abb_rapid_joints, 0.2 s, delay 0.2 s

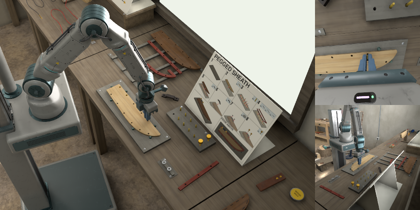R joints 20 37 3 121 -4 22 -27, 466 -131 851, 0 0 -100, 22 -98 0, 5. Torso joints 553. Base. Camera 128 -1191 2190, 23 62 -75, 94 -35 -1
MoveAbsJ [20.2,37.0,2.7,120.9,-4.2,21.9,-26.7], vmax, fine, tool0;
g_MoveTo 4.7;
Set_torso [553.1];
Set_base [0.0,0.0,0.0];

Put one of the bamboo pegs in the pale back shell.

MoveAbsJ [20.2,38.1,2.6,120.6,-4.3,21.1,-26.6], vmax, fine, tool0;
g_MoveTo 0.0;
